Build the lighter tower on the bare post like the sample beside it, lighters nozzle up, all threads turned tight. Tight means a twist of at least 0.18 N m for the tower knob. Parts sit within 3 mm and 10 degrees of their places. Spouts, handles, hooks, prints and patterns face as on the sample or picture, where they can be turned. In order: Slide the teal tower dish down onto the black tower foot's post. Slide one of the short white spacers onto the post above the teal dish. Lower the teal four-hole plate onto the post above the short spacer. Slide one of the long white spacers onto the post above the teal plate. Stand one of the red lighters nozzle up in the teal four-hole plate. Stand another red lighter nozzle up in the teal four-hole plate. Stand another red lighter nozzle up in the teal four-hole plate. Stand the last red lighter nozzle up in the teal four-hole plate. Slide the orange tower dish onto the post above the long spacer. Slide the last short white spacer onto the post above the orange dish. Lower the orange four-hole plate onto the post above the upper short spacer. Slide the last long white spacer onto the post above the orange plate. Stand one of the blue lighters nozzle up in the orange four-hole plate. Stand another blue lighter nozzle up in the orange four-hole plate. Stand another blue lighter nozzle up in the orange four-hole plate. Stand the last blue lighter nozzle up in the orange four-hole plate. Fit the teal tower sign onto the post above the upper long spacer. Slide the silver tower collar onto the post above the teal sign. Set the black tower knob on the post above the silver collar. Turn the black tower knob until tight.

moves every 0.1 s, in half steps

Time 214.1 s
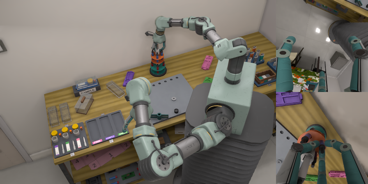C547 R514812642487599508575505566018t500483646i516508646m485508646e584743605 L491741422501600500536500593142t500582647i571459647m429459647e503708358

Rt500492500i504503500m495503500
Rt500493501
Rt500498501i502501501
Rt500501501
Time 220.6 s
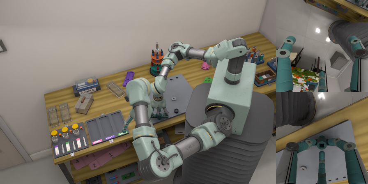C547 R510842519500600500418500557038t500473647i523513647m477513646e544767577 L490742422501600500536500593142t500582647i571459647m429459647e503708358

R504518500
hold
hold
hold
Rt500504500i496498500m503498500
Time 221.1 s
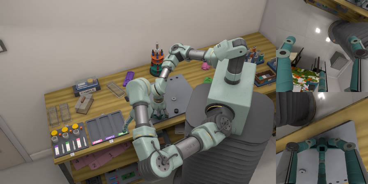C547 R510845519500600500418500557038t500473647i523513647m477513646e545769577 L490742422501600500536500593142t500582647i571459647m429459647e503708358

Rt500505500i495497500m504498500
Rt500505500i495497500
Rt500505500i496498500m504498500
Rt500501500i498499499m501500500
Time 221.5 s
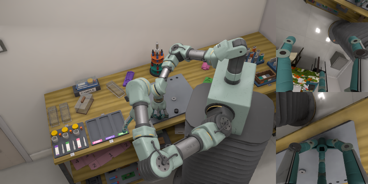C547 R510845519500600500418500557027t500479647i518510647m481511646e545769577 L490742422501600500536500593142t500582647i571459647m429459647e503708358

Rt500507498i491495496m508495497
Rt500511495i484491492m514492493
Rt500509496i488493494m511494495
Rt500509495
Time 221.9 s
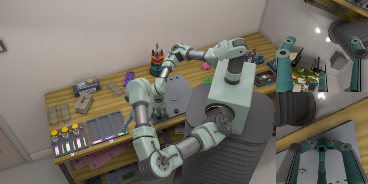C547 R510845519500600500418500557023t500481646i516510646m483510646e545769577 L490742422501600500536500593142t500582647i571459647m429459647e503708358

Rt500508496i490493495
Rt500507497m509495496
R502496502t500508497m510494495
R502494502t500509496i489493494m511494494
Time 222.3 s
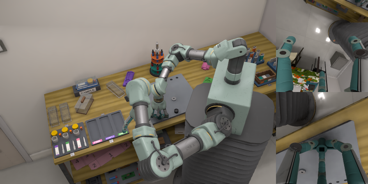C547 R510845519500600500418500557023t500480646i516509646m483510646e545769577 L490742422501600500536500593142t500582647i571459647m429459647e503708358

R502476502m511494495
R502456502
R503438514500498500500
R504430532500494500500
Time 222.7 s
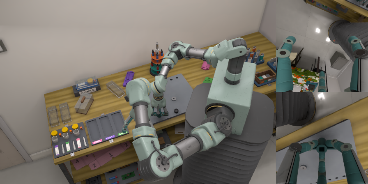C547 R510839519500600500418500557023t500480646i516509646m483510646e544764578 L490742422501600500536500593142t500582647i571459647m429459647e503708358

R505432563500488500500
R506436589500482500500e554462558
R508440607500478500500e568464563
R508440611500478500500
